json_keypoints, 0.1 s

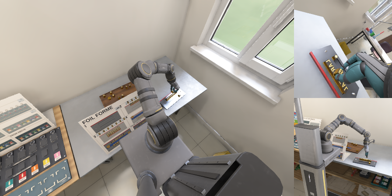R 296 -346 73, 13 5 -99, -94 -30 -14, 6, tips 14 26 105, 13 51 106, 5 37 57. Base. Head -34 58. Camera -3 119 766, 44 -30 -84, -57 -82 0
{"arm": {"points": [280.2, -352.3, 192.2, 308.3, -342.5, 75.2, 284.1, -350.3, 71.6], "thumb": [13.5, 25.8, 105.0], "index": [13.2, 51.1, 105.8], "middle": [5.2, 37.1, 57.1]}, "base": [0.0, 0.0, 0.000], "head": [-0.602, 1.005]}

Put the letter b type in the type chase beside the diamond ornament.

{"arm": {"points": [236.5, -376.7, 179.3, 263.2, -372.5, 62.0, 243.6, -374.9, 59.1], "thumb": [14.3, 32.8, 103.4], "index": [14.2, 44.1, 103.9], "middle": [5.2, 37.0, 57.3]}}
